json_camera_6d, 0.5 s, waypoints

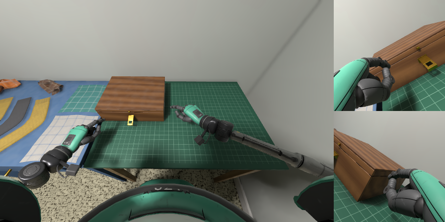R 63 30 571, -45 23 86, -45 -90 0, 0, tips 33 78 94, 29 110 122, 5 40 64, -10 38 59, -22 38 55. L -311 103 514, 23 11 97, -5 99 -10, 0, tips 32 -78 94, 29 -109 121, 5 -40 64, -10 -38 59, -22 -38 55. Base. Head 0 48. Camera 547, 0 -61 -79
{"right": {"position": [0.063, 0.030, 0.571], "rotation": [-0.772, 0.384, -0.506, -0.446, -0.895, 0.001], "gripper": 0.000, "thumb": [0.033, 0.078, 0.094], "index": [0.029, 0.110, 0.122], "middle": [0.005, 0.040, 0.064], "ring": [-0.010, 0.038, 0.059], "little": [-0.022, 0.038, 0.055]}, "left": {"position": [-0.311, 0.103, 0.514], "rotation": [0.971, 0.022, -0.239, -0.047, 0.994, -0.101], "gripper": 0.000, "thumb": [0.032, -0.078, 0.094], "index": [0.029, -0.109, 0.121], "middle": [0.005, -0.040, 0.064], "ring": [-0.010, -0.038, 0.059], "little": [-0.022, -0.038, 0.055]}, "base": [0.000, 0.000, 0.000], "head": [0.000, 0.839]}

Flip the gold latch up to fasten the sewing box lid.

{"right": {"position": [0.071, 0.034, 0.565], "rotation": [-0.696, 0.514, -0.501, -0.587, -0.809, -0.015], "gripper": 0.000, "thumb": [0.033, 0.078, 0.095], "index": [0.029, 0.109, 0.122], "middle": [0.005, 0.040, 0.064], "ring": [-0.010, 0.038, 0.058], "little": [-0.022, 0.038, 0.055]}, "left": {"position": [-0.256, 0.108, 0.515], "rotation": [0.989, 0.040, -0.143, -0.058, 0.990, -0.126], "gripper": 0.000, "thumb": [0.033, -0.078, 0.095], "index": [0.029, -0.110, 0.121], "middle": [0.005, -0.040, 0.064], "ring": [-0.010, -0.038, 0.058], "little": [-0.022, -0.037, 0.055]}, "base": [0.000, 0.000, 0.000], "head": [-0.009, 0.839]}
